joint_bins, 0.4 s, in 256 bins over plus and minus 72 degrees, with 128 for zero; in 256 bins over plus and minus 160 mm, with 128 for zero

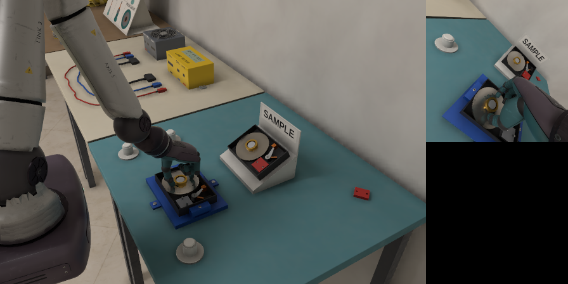R joints -57 35 -31 138 -8 -24 30, 388 153 41, 0 -2 -100, 97 24 0, 26, tips 15 19 124, 15 75 125, 7 44 74, -10 41 66, -21 39 60. Torso joints 676. Base. Camera 187 -552 668, 31 76 -58, 92 -38 -1

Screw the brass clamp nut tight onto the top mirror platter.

158 130 136 114 39 109 133 69 128 128 128 128 128 128 128 128 128 128 128 128 128 128 128 128 128 128 128
